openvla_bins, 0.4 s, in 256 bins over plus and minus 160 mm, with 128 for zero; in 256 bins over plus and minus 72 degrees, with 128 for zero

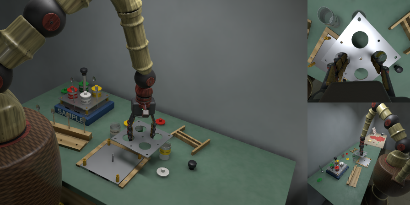R -53 144 1333, -7 86 50, 98 -3 19, 78. Base. Camera 896, 8 -86 -50

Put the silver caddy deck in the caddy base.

66 149 99 129 124 126 134 128 128 128
